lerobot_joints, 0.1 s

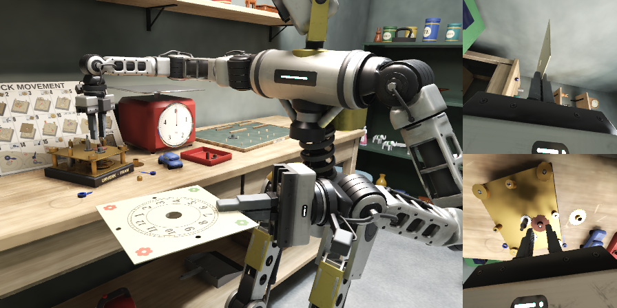R joints 81 91 -80 90 -90 91 68, 354 -544 126, 0 0 -100, -93 -37 0, 24. L joints -4 32 -7 125 49 -23 76, 486 171 168, 86 -50 0, 0 0 100, 1. Torso joints 437. Base. Camera 785 481 370, -68 -68 -27, -72 70 3
{"right_j1.pos": 81.0, "right_j2.pos": 90.5, "right_j3.pos": -80.2, "right_j4.pos": 89.7, "right_j5.pos": -90.0, "right_j6.pos": 91.0, "right_j7.pos": 67.7, "right_grip.pos": 22, "left_j1.pos": -3.8, "left_j2.pos": 32.5, "left_j3.pos": -6.9, "left_j4.pos": 124.7, "left_j5.pos": 48.9, "left_j6.pos": -22.6, "left_j7.pos": 76.3, "left_grip.pos": 1, "t1.pos": 436.9, "forward.pos": 0.0, "left.pos": 0.0, "turn_left.pos": 0.0}

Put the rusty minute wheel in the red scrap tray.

{"right_j1.pos": 78.7, "right_j2.pos": 90.6, "right_j3.pos": -81.7, "right_j4.pos": 89.8, "right_j5.pos": -90.0, "right_j6.pos": 87.1, "right_j7.pos": 67.7, "right_grip.pos": 22, "left_j1.pos": -3.9, "left_j2.pos": 32.5, "left_j3.pos": -7.0, "left_j4.pos": 124.7, "left_j5.pos": 49.1, "left_j6.pos": -22.0, "left_j7.pos": 76.1, "left_grip.pos": 0, "t1.pos": 437.0, "forward.pos": 0.0, "left.pos": 0.0, "turn_left.pos": 0.0}
